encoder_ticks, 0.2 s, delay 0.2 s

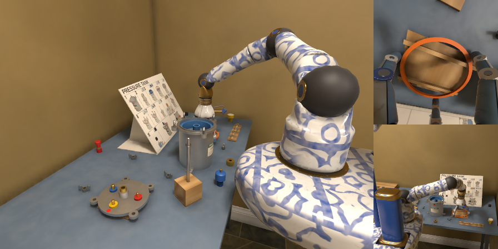R joints -101 -71 -127 86 -63 57 -88, 426 -381 21, 1 1 -100, 17 98 1, 142, tips 0 -82 146, 71 41 146, -71 41 146. Torso joints 582. Base. Camera 201 533 453, 30 -88 -38, -95 -32 0
904,1245,607,3029,1329,2692,1047,142,0,-82,146,71,41,146,-71,41,146,582,0,0,2048

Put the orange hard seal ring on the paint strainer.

905,1246,607,3030,1329,2691,1047,125,0,-76,146,66,38,146,-66,38,146,582,0,0,2048
